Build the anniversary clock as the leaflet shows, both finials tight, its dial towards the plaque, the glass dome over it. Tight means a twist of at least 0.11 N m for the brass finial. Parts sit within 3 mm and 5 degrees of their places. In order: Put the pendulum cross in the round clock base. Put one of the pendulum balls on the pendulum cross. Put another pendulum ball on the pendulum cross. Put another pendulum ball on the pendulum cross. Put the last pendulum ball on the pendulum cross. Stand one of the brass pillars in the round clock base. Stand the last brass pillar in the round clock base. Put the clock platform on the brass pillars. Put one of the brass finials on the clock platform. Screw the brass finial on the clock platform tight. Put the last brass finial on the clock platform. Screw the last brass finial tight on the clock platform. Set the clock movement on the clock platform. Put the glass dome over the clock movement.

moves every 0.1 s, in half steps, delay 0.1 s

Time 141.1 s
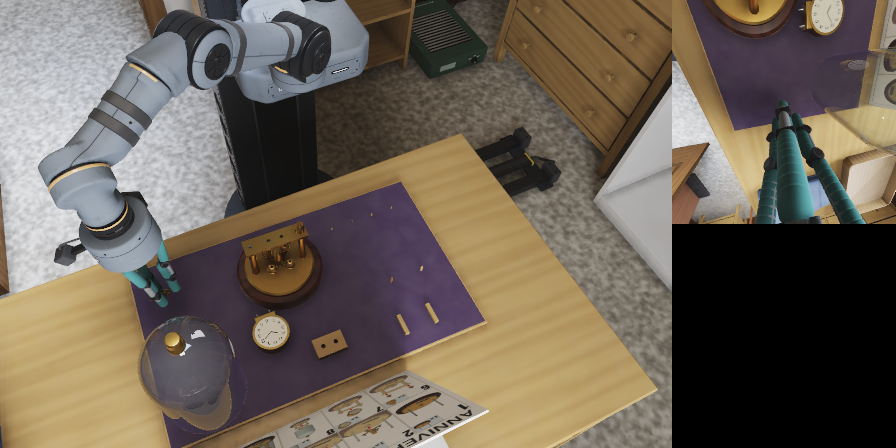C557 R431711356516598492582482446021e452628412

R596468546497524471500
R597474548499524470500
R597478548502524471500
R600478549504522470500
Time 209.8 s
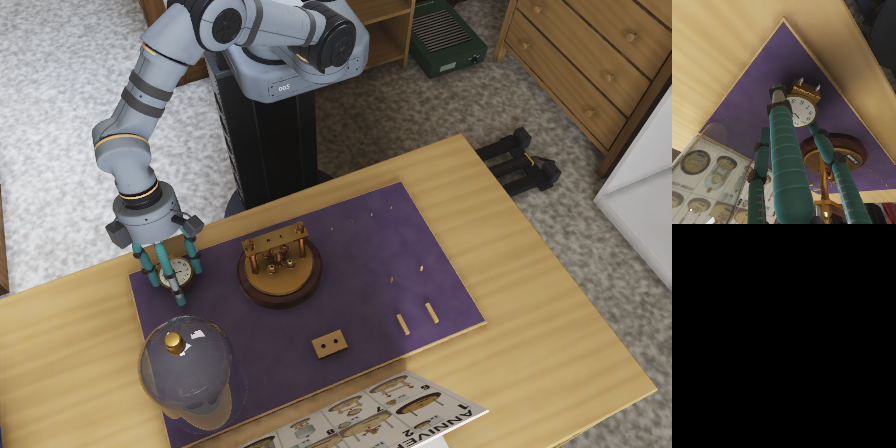C557 R426732367510595471466530589075e452629423

R500508500
R498510501
R498508501
R500506500
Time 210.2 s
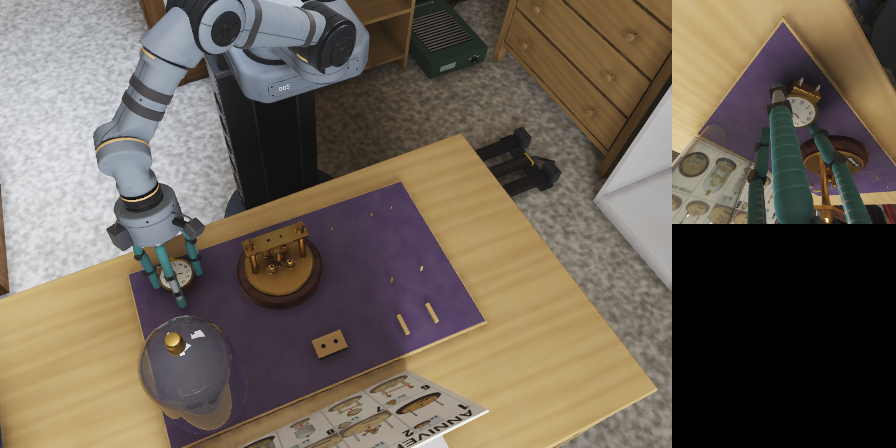C557 R426734367510595471466530589075e452630423

R500504500
hold
hold
hold
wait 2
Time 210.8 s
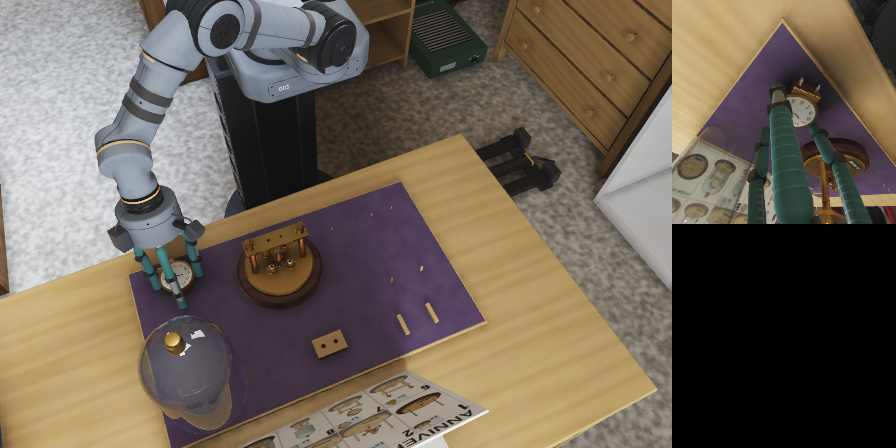C557 R426735366510595471466530589075e452631423

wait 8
R500498500500498500513
hold
hold
hold
hold
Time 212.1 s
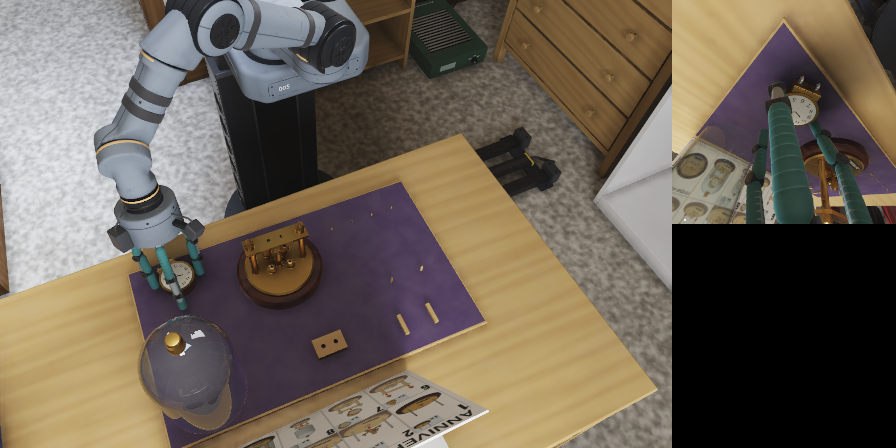C557 R426735366511595471465530589088e452630423

hold
R499494503
R498476508501502502500
R495466512505506501500
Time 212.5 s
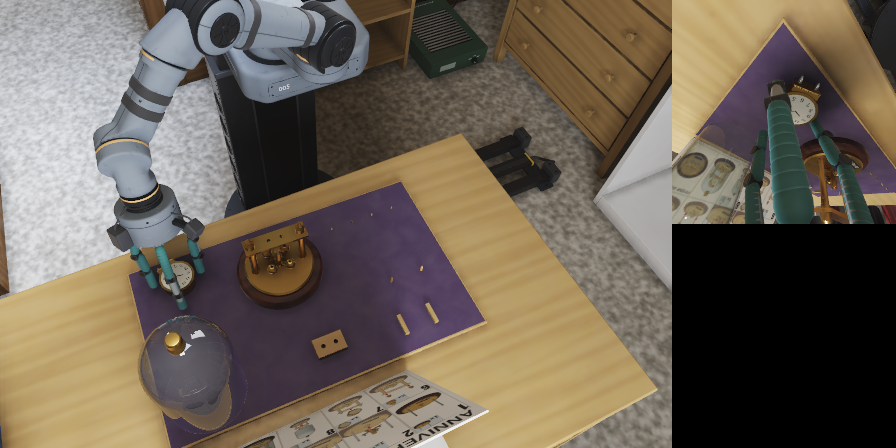C557 R426733367510595472465530589088e452629424

R496474509515514505500
R496488505521522509500
R499494503525524511500
R496492505523524512500
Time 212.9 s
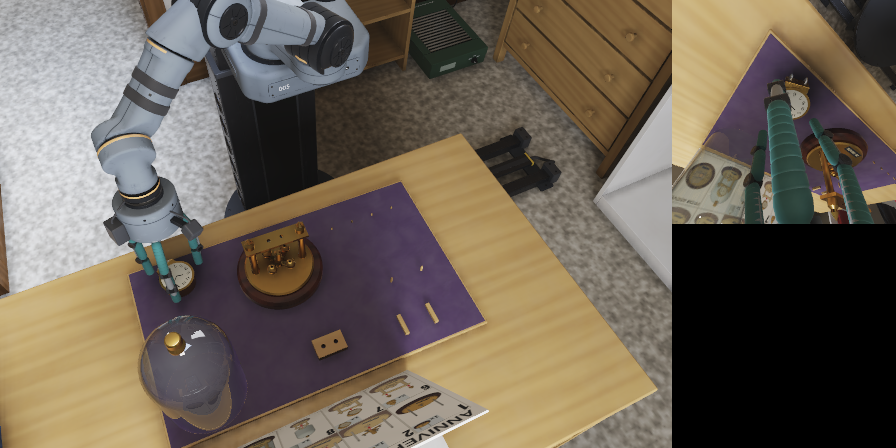C557 R425729369502599485478515596088e456626421

R496492505522524515500
R496492505521526516500
R498492504521526516500
R496492505521524516500
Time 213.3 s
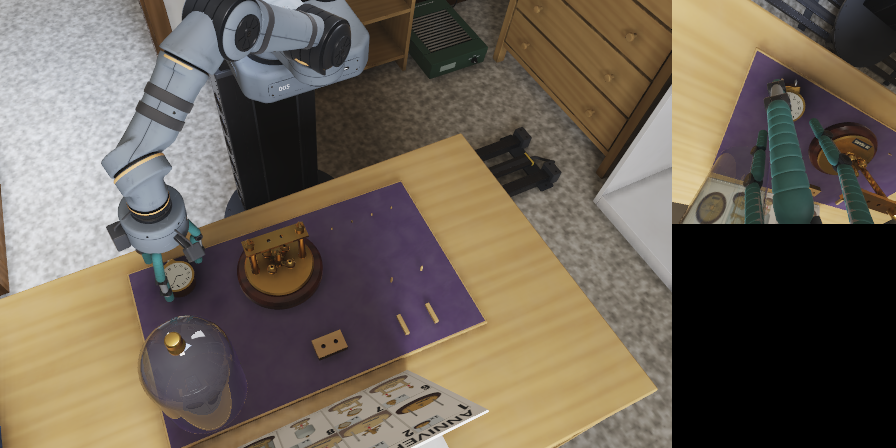C557 R424727370488599504499496600088e460628415

R496492505520524519500
R496494505518524520500
R498492504515522519500
R499494503512518516500
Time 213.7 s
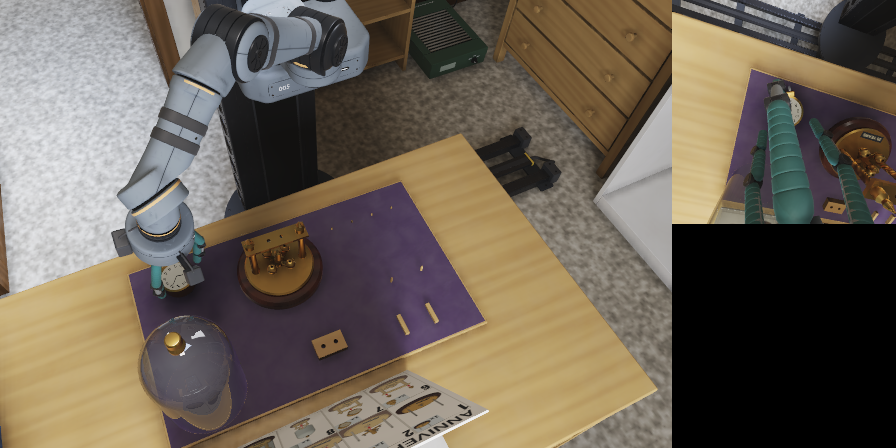C557 R424725371478596518516485598088e463632408

R498496501509512511500
R499498503506506506500
hold
hold
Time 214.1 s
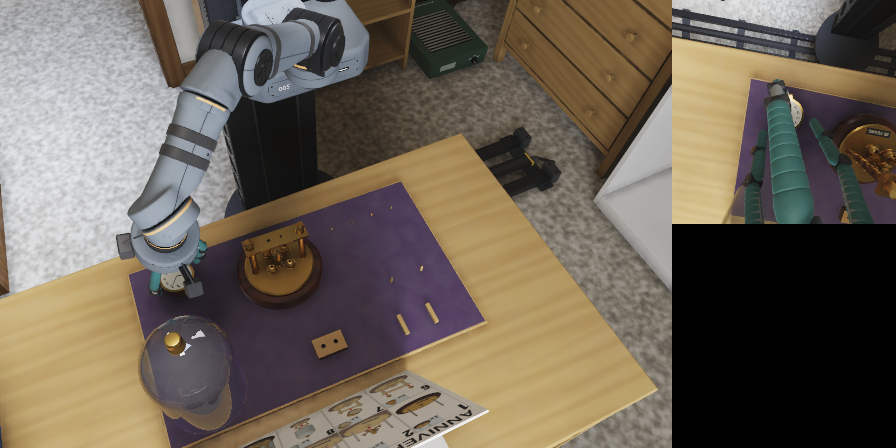C557 R423724372474594524523482596088e464634405

R500500500500500500500
hold
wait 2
R499510503499500498497
R499520505
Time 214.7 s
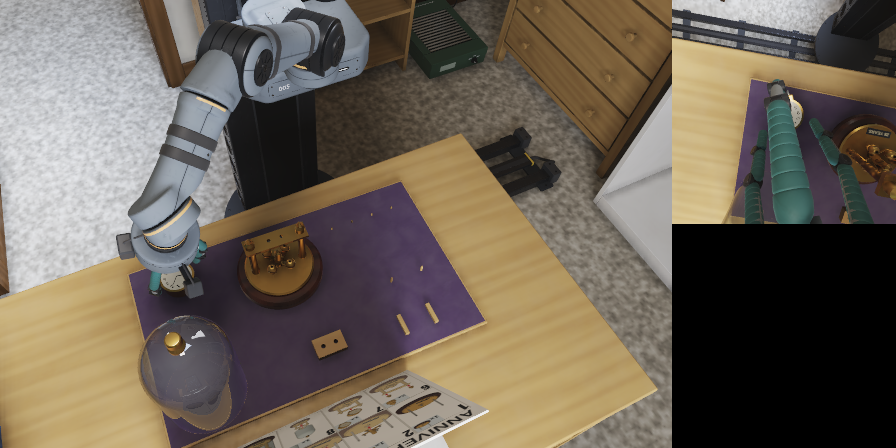C557 R423725372474594524523482596088e463635405

R495528507
R495530507499500498500
R495530507
R492528507
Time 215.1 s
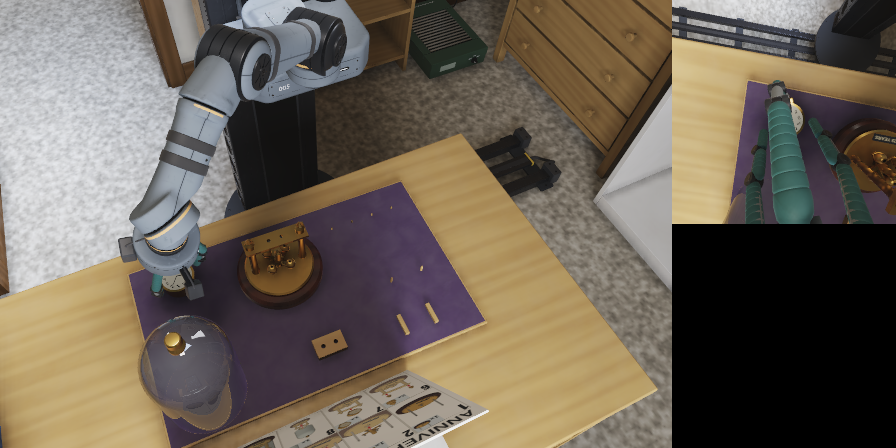C557 R422731373475594523523482596085e462637405

R494520506
R498512504
R498506501
hold
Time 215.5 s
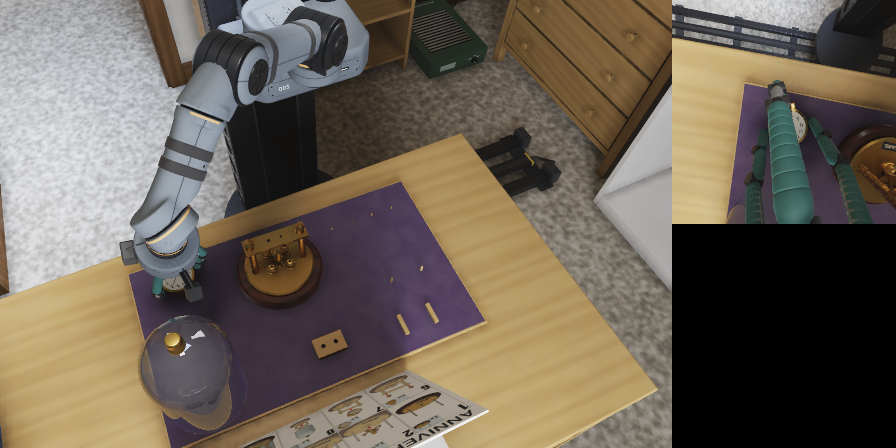C557 R421735374475594523523482596085e462639405

hold
R500500500
R500500500498500501460
R500500500500500500460
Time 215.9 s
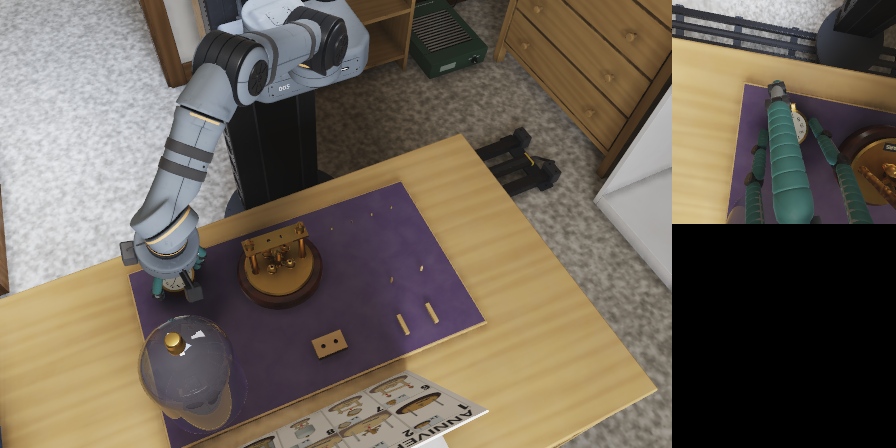C557 R421735374475594523523483596085e462638405

R500500500500500500460
R500500500500500500460
R500500500500500500490
R500500500500500500490
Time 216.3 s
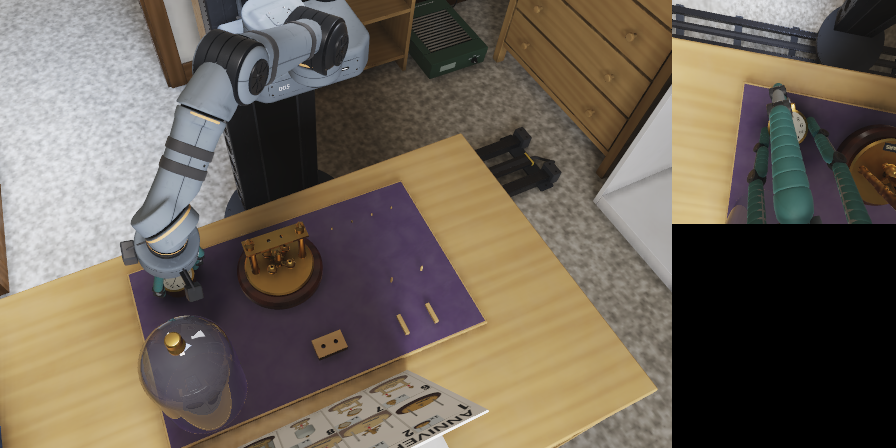C557 R421735374475594523523483596076e462638405

R500500500500500500490
hold
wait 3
R500480500494500497500
R502456499485502495500
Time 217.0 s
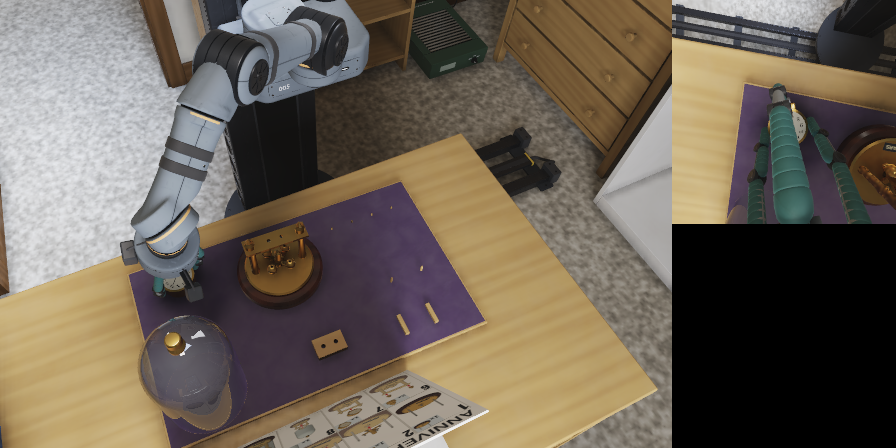C557 R421734374476595521523484596075e462637406

R506428499478506490500
R512414500472508484500
R522422501469508483500
R533442504469508483500e519456570
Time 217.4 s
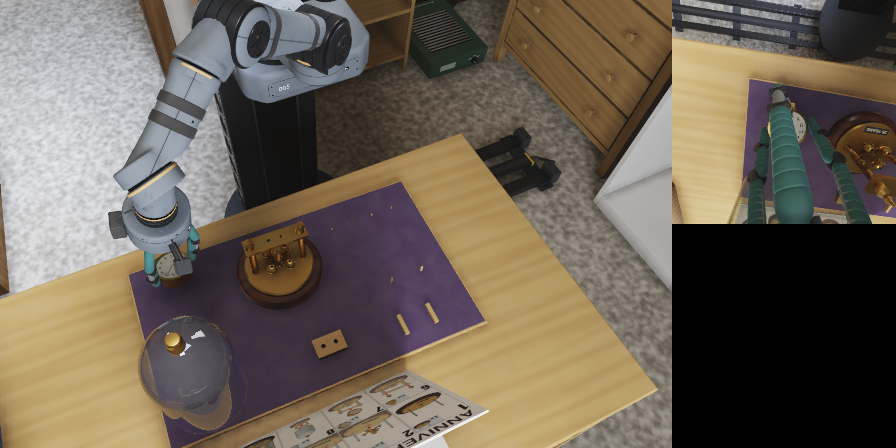C557 R423719374484599505526500597075e463623420

R542454505469508483500
R547460510470508480500
R547466510470508480500
R549470509470508480500
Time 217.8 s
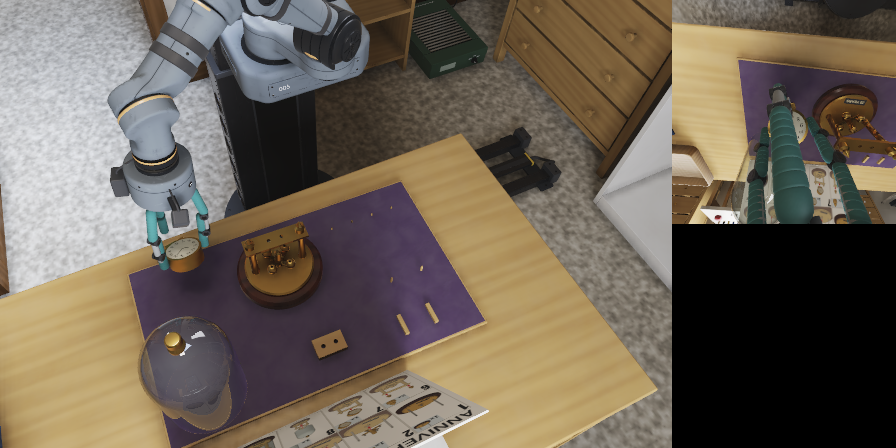C557 R434708375499598478534521592075e469615435

R553472511472508479500
R554472510472508479500
R553474511472508479500
R553474511471506478500
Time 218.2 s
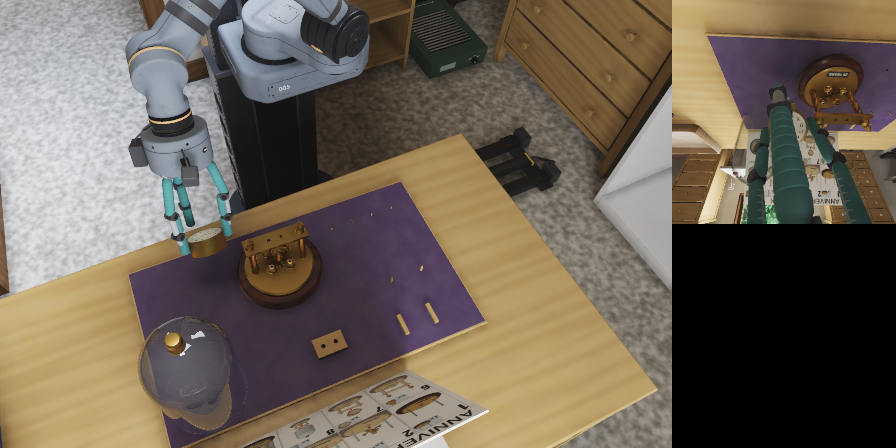C557 R444703377510591459542534584075e474610448

R554472510473506477500
R554472510473506477500
R554472510473506477500
R552474509473504477500
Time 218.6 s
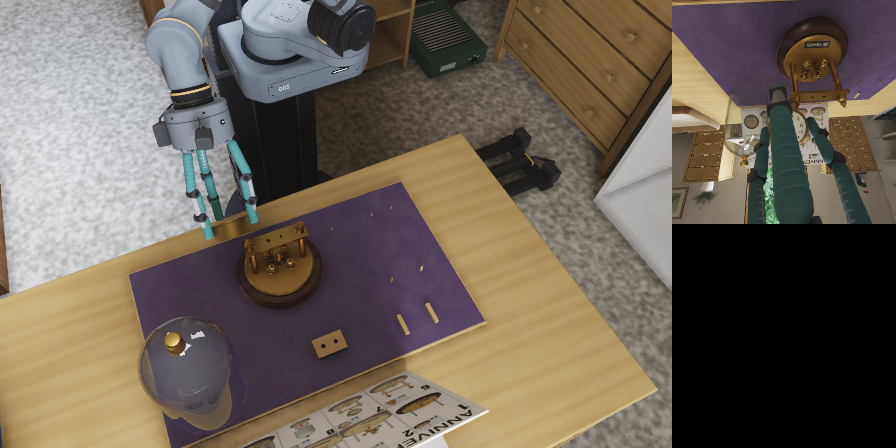C557 R456697380521576439553543573075e478608458

R549478509473504477500e499496522
R547484510473504477500e491496508
R543494507474504476500e476506495
R540504505473502474500e458520487
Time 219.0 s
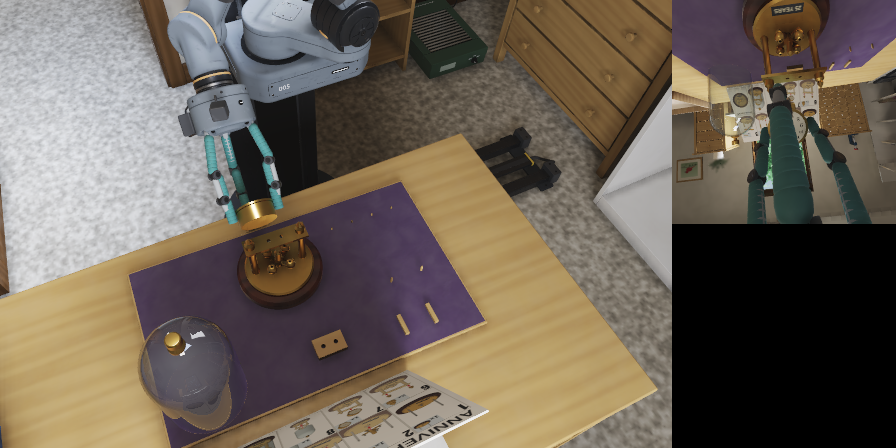C557 R466693382530557424563548561075e476608461

R525526504475500477500
R511544503479502480500
R504544500485502486500
R502532499491500492500
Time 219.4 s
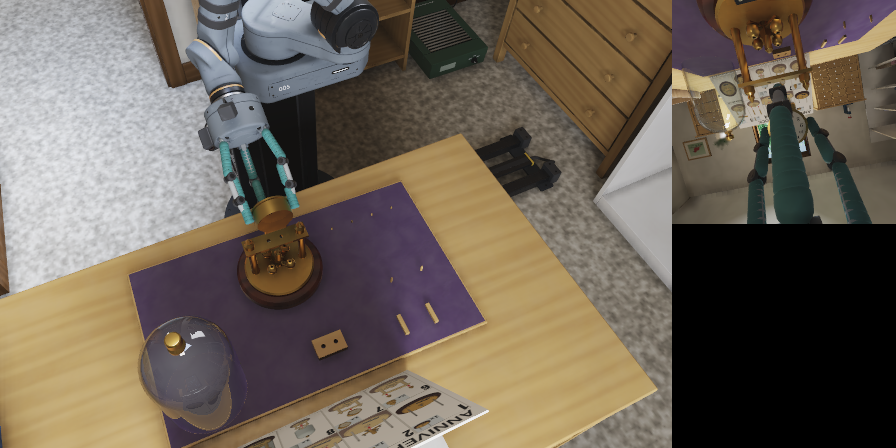C557 R471701382536535414573547550075e461619456

R503516501
hold
R501498502500500500500
hold
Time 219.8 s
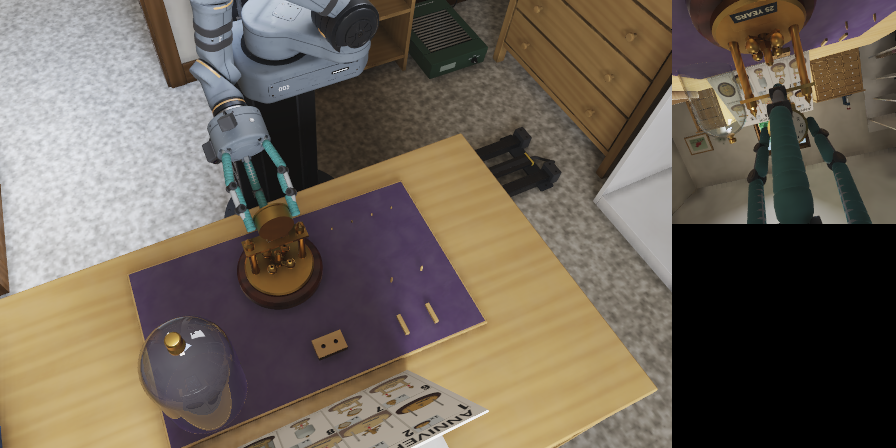C557 R471703382537534414573546550075e459622455

hold
R498500501
R494502501498500501500
hold
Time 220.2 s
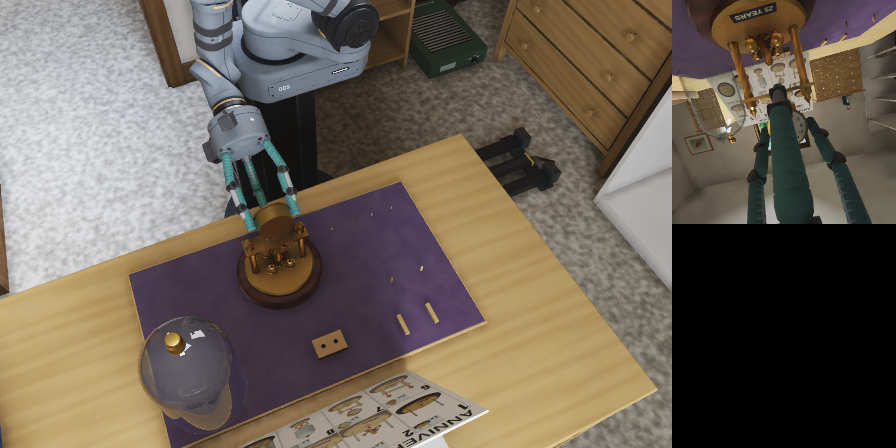C557 R471703383537533413573547550075e458622455

R498502501
R500504500
R500508500
R500508500
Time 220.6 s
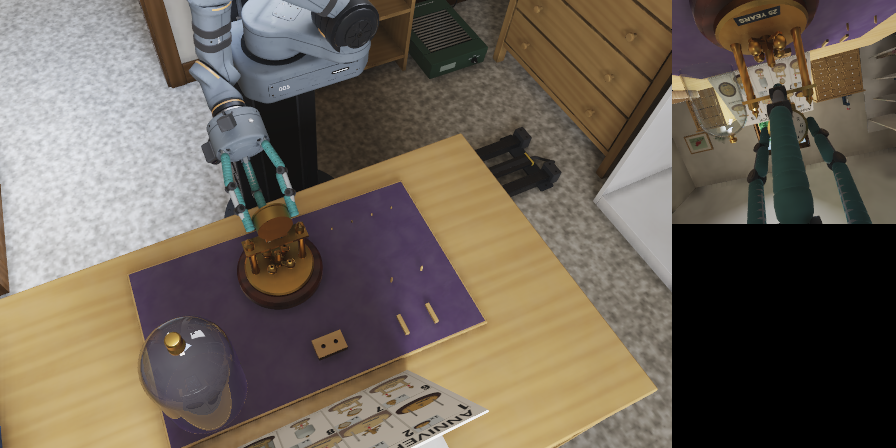C557 R471704383537533413573547550075e457623455

R500508500
R500510500e488506491
R500510500e484506488
R500508500
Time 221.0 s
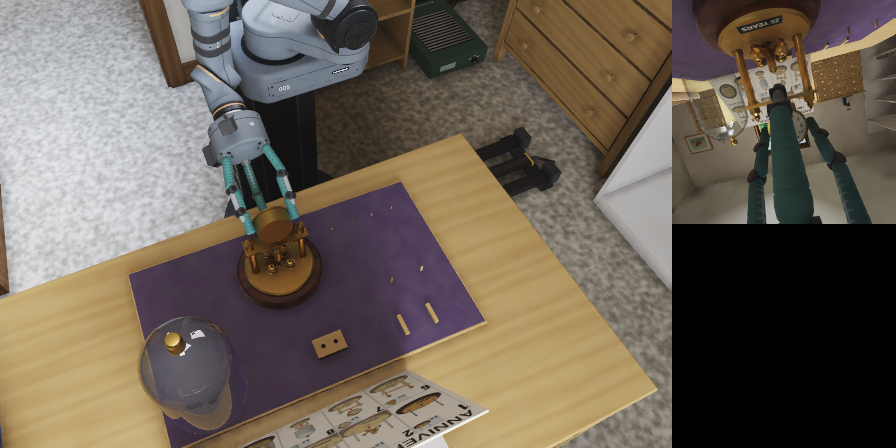C557 R470707383537533413573547549075e455624453

R501508502
hold
hold
R500500500
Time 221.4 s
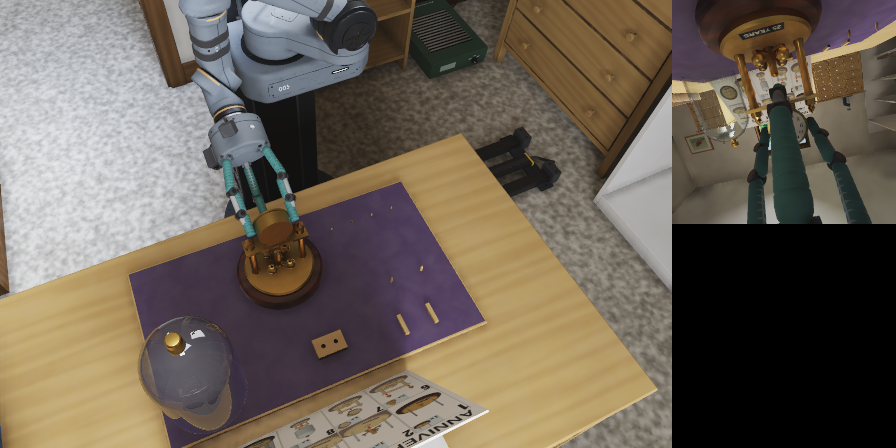C557 R470708383537533413573547549075e454625453

hold
R500500500500500500513
hold
hold
hold
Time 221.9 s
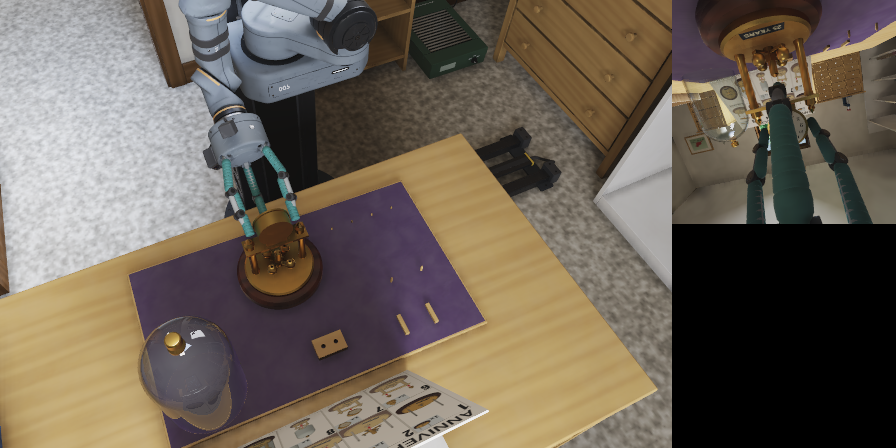C557 R470708383537533413573547549087e454625453

R499498503
R495486512501500502500
R489472525501500506500
R478452538503500512500
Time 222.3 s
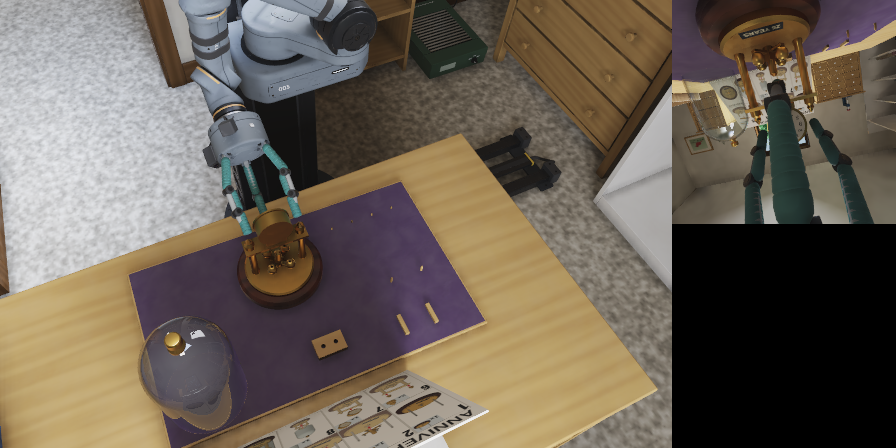C557 R470706384537534413573548550088e456622456

R471438538504498519500
R470442504506496527500
R468456461508494530500
R471466429509494532500
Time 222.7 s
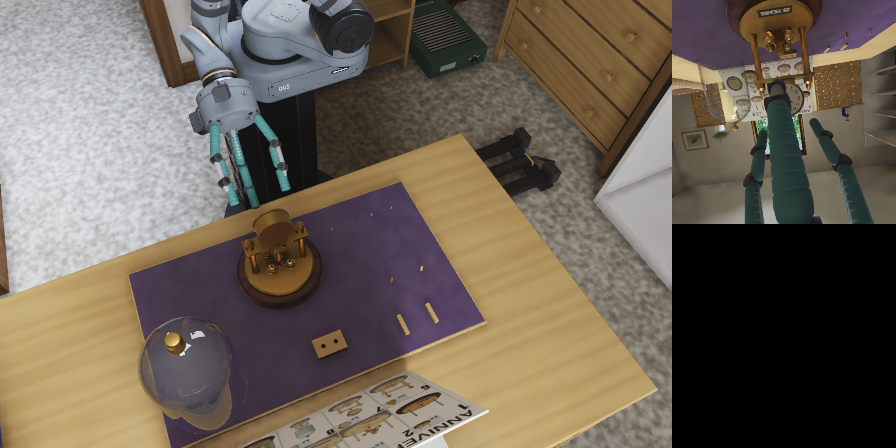C557 R464693388532543416563557553088e469610462

R473474417506494531500
R473476414506494531500
R473476414507494533500
R472476412507494533500
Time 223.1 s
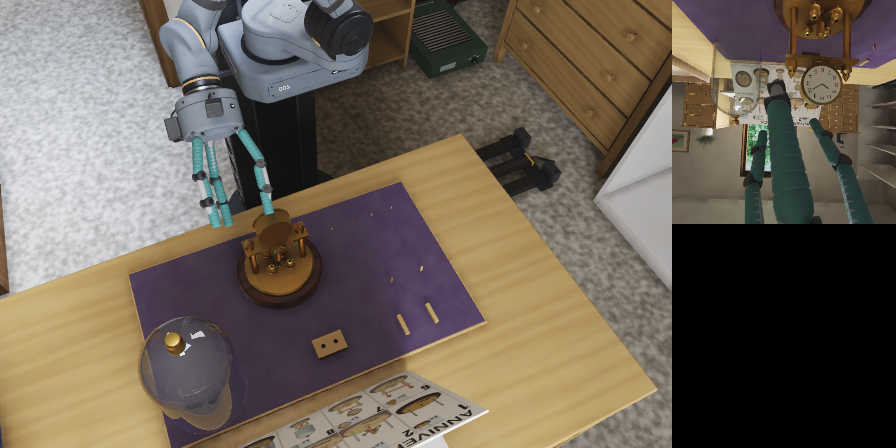C557 R457687368524557422542567561088e475607454

R472476412509494532500
R473476409509494532500
R473474409508494530500
R473474409508492530500
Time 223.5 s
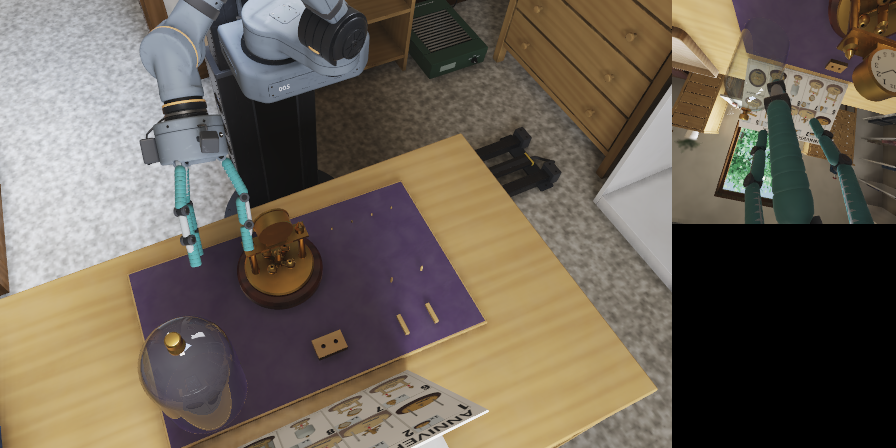C557 R451682348513568428523569569088e475608444

R472476412508490530500
R474478418509492527500
R480480429507492524500
R486486448506494518500
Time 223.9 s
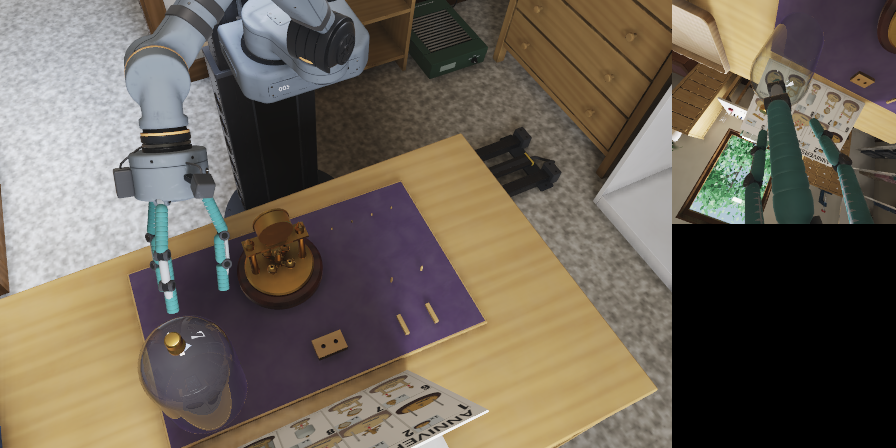C557 R446677332504575434506566575088e471611430

R491492468504496511500
R495496484
hold
hold
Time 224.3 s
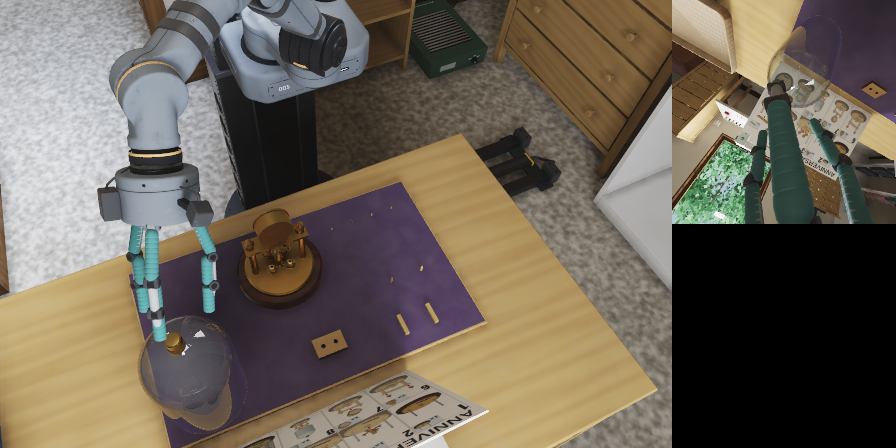C557 R444676326501577436499564577088e470613426

hold
hold
R500506493498500501460
R500512488498500501460
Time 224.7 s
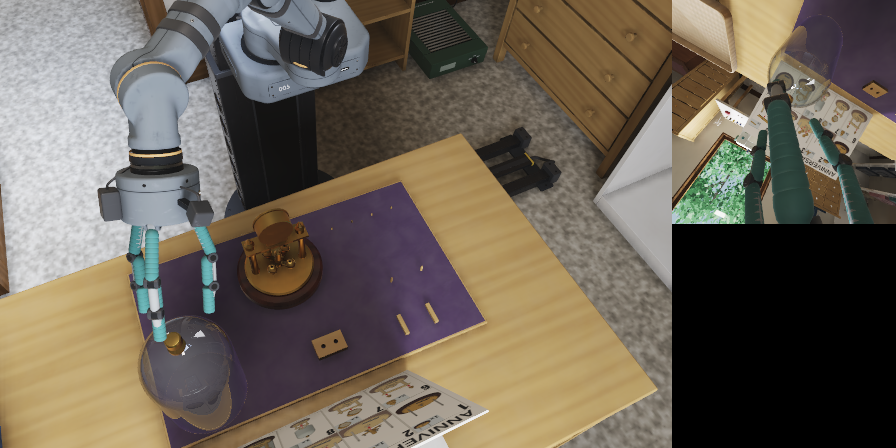C557 R444676326501576435499565576088e470613426

R502518483498500501460
R501520481498500501460
R502520483498500501464
R501518486
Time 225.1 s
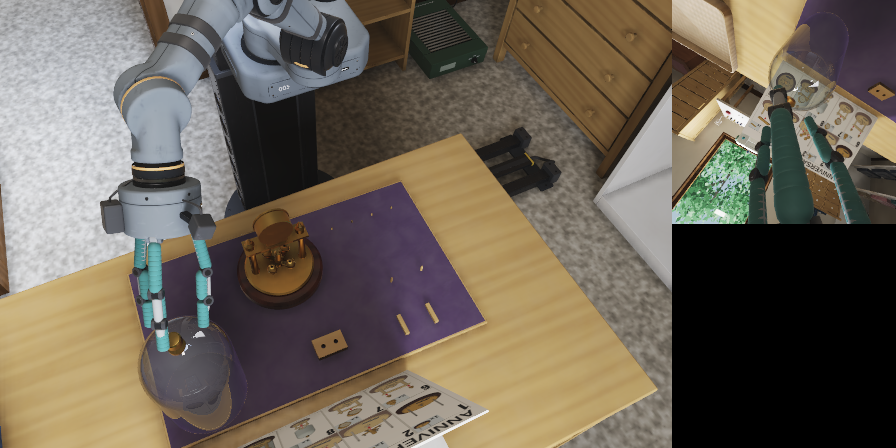C557 R444680322500576435499565576061e470616423

R502512487
R499508491
R498504497
hold
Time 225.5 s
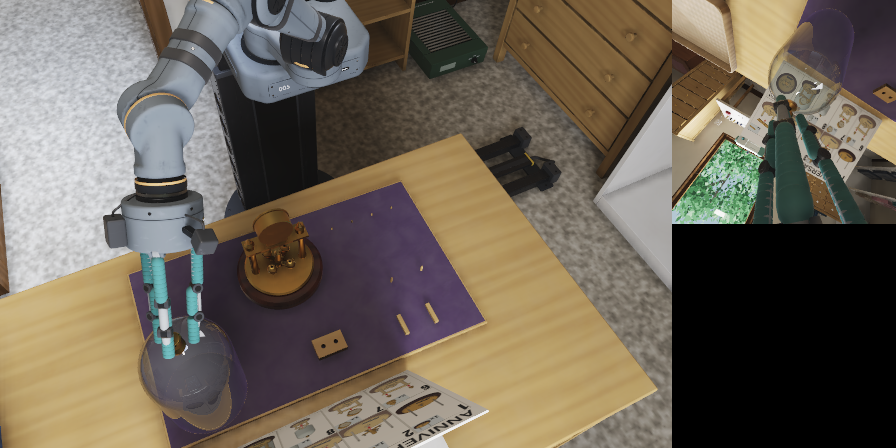C557 R445682320500576435498565576039e469617421

R500500500
hold
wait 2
R500500500500500500461
hold
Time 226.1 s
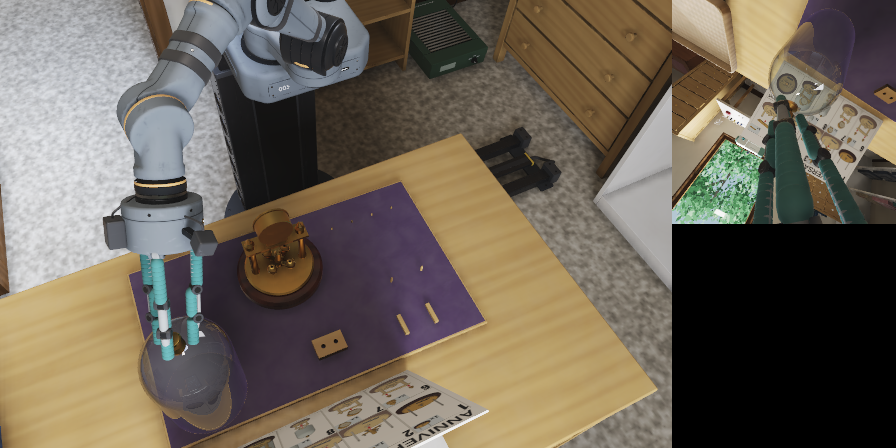C557 R445682320500576435498565576038e469617421

hold
hold
hold
hold
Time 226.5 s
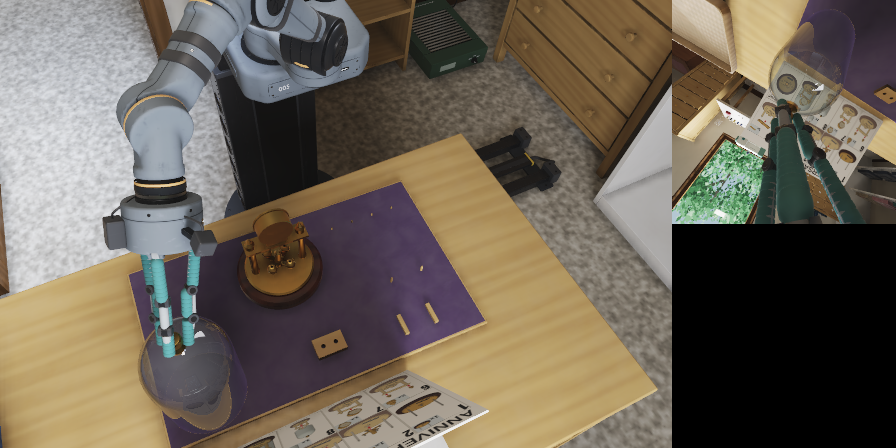C557 R444683320500576435498565576025e469617421

hold
hold
hold
hold
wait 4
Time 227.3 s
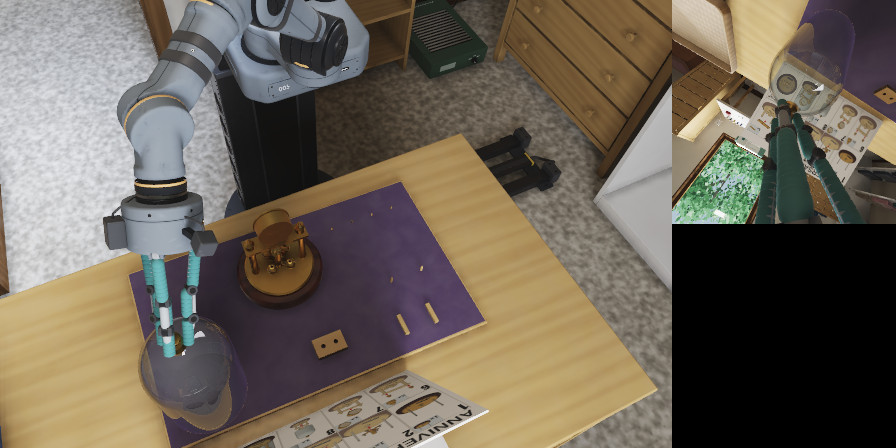C557 R445683320500576435498565576025e469617421

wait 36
R500490500
R500474500501502497500
R498448501499506498500
R498424504500508500500
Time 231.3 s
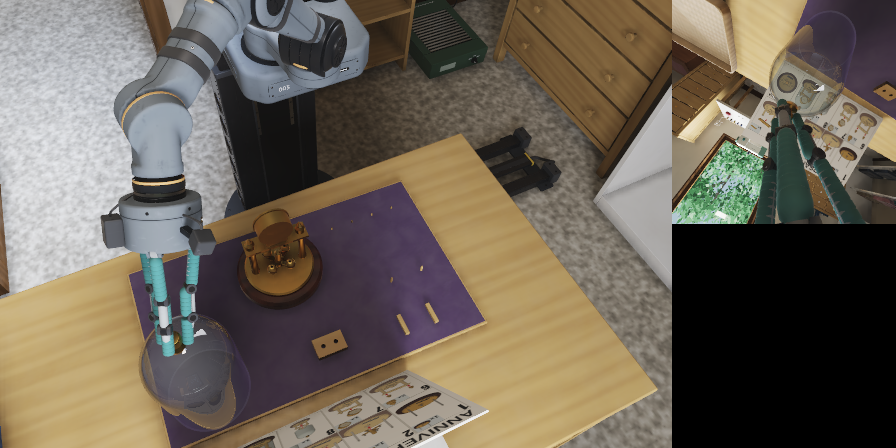C557 R444678320499576435501565576025e469616422

R499412503500508500500
R500410500500508500500
R500412504500508500500
R505412513500510500500
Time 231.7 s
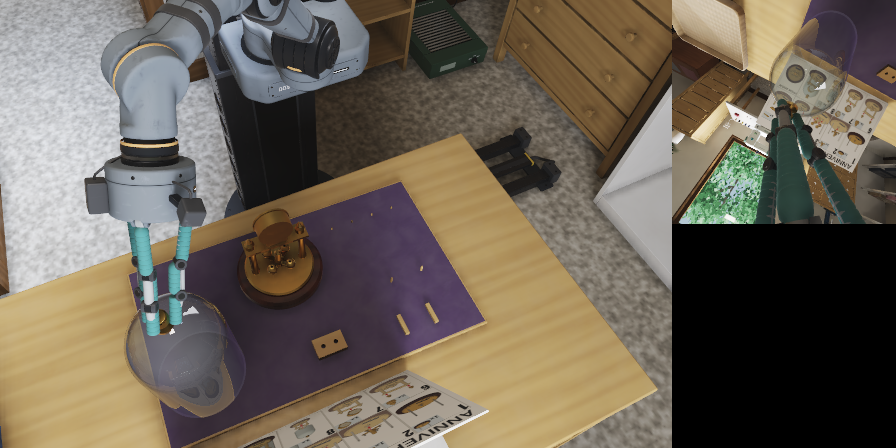C557 R445657321494577437506563577024e469613422

R512418528500512500500
R520426542499514498500
R527438554499516498500
R533450564502516499500
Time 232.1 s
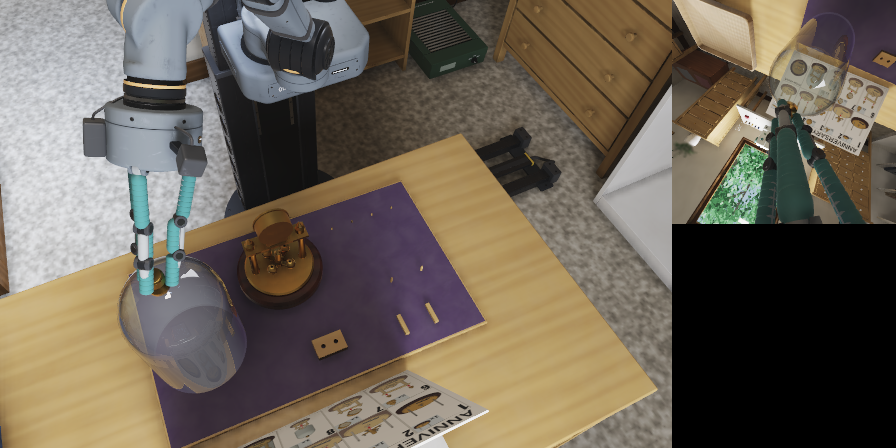C557 R448644329489577438514563576024e473609427

R534462571503518501500
R533470573503518501500
R535472577500518500500
R535472577500516500500
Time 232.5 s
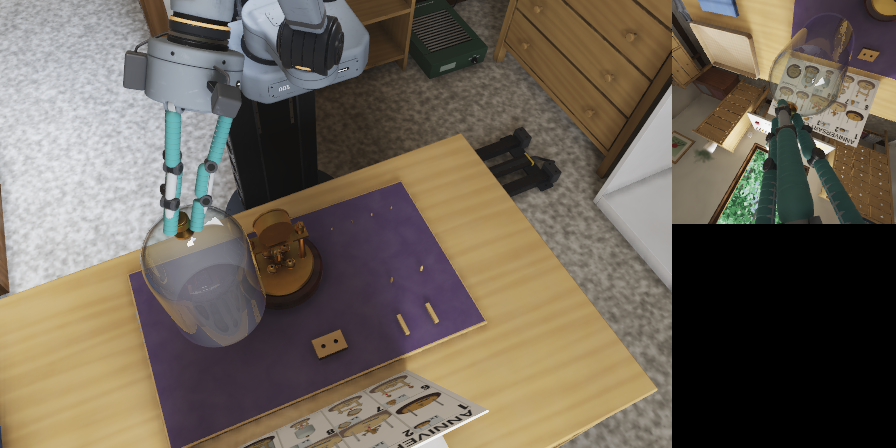C557 R457636346479578440526563573024e483604440

R535472577500516500500
R536474574500518500500
R536474574500518500500
R537472576500516500500
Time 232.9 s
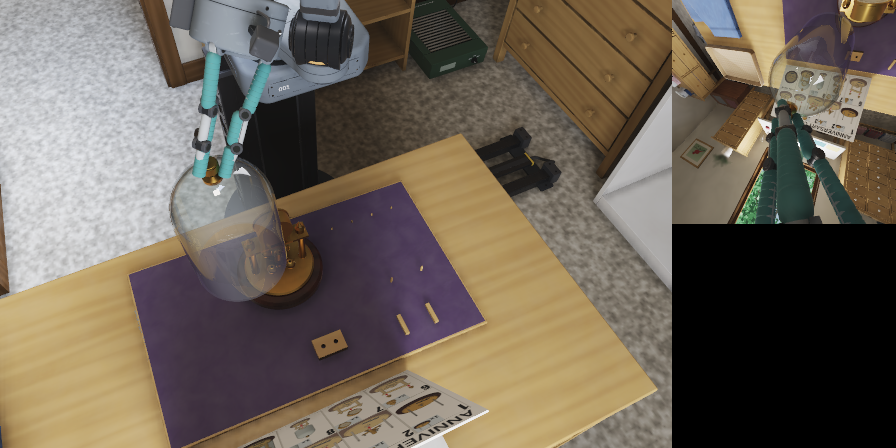C557 R465630362471577443535564569024e492602454

R535476577500516500500
R535482577498518501500
R531508565498516501500
R523540547498512501500
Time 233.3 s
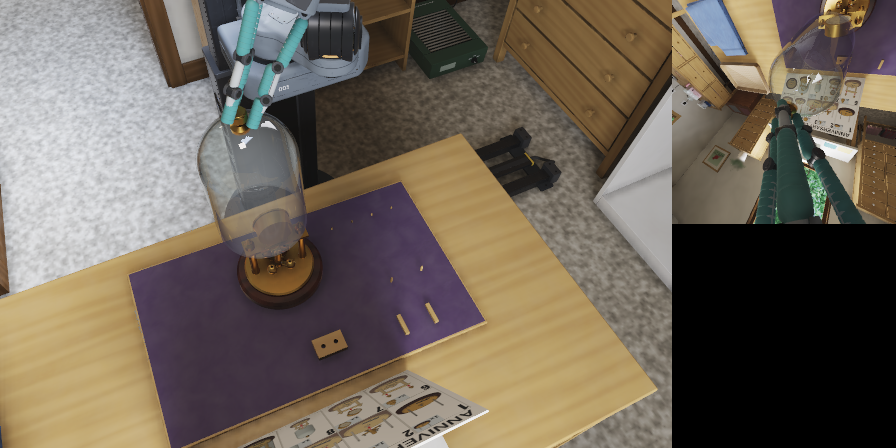C557 R471628376464576446542565563024e498601468

R511562526500510500500
R504568511
R502558503503502501500
R499538503
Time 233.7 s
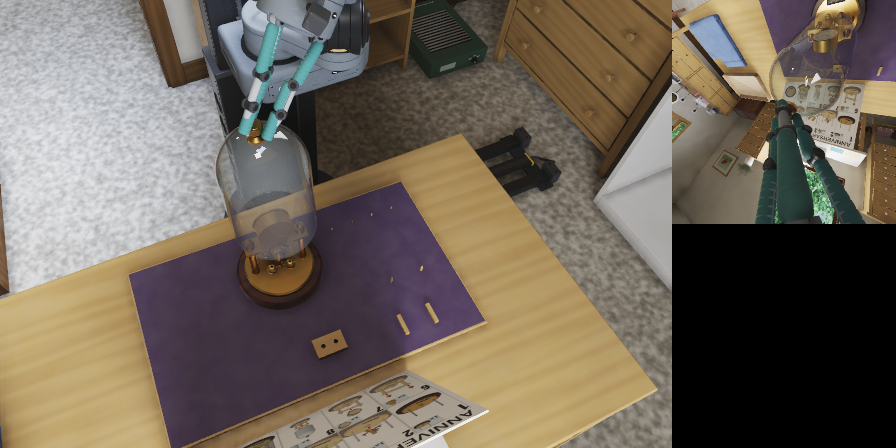C557 R473644379461576447545566561024e500601476

R500518504
R502504503
hold
hold
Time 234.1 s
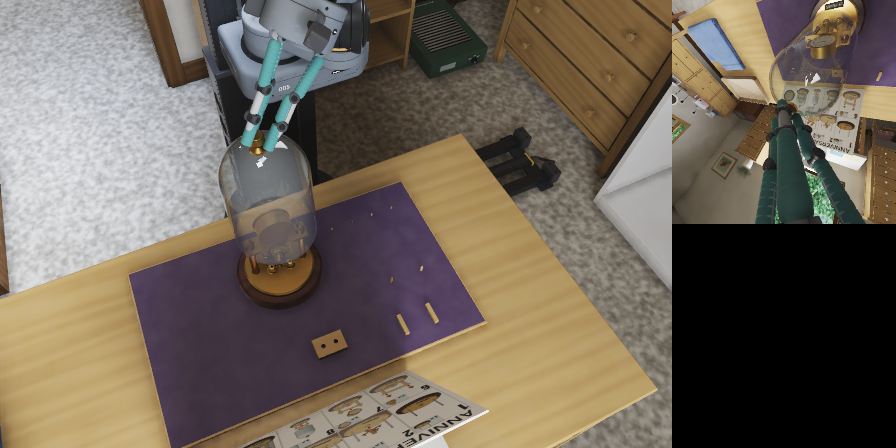C557 R473645379461576448545565561024e500601476

hold
hold
R500504500498502501500
R503514501
R504528502499500503500
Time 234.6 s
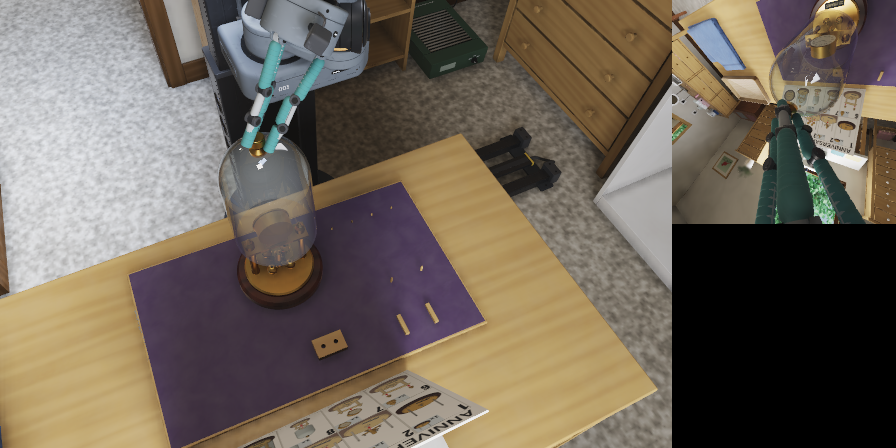C557 R473648379460575447545566560024e501601476

R504536502500498504500
R501548502500500504500
R501556502
R501562502
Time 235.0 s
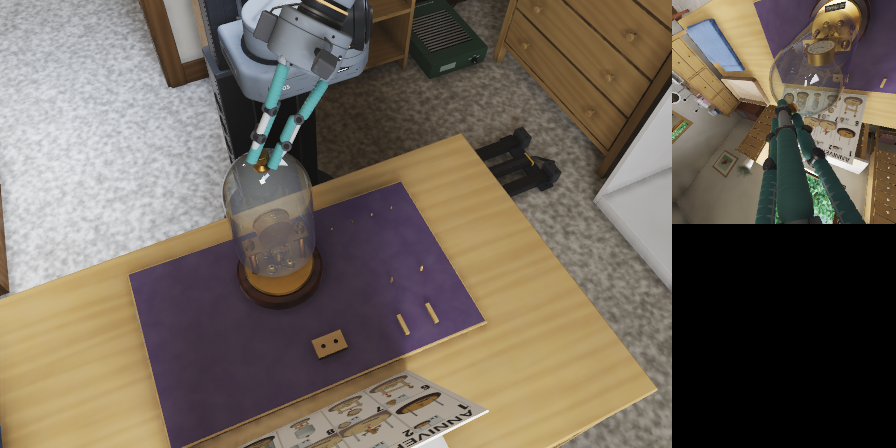C557 R473660379459574447543568560024e502601477

R502560503
R502558503
R502552503502500499500
R501538502
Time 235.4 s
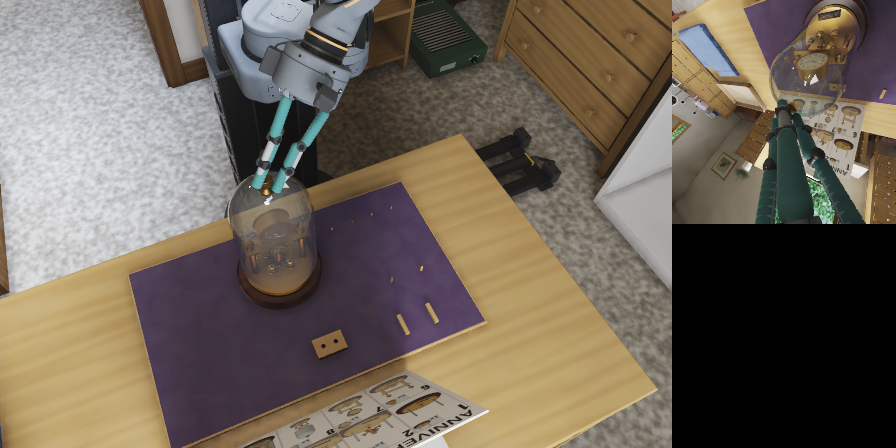C557 R474673379459574447544567560024e502601475

R499524503
R499516503
R502514503
R502512503
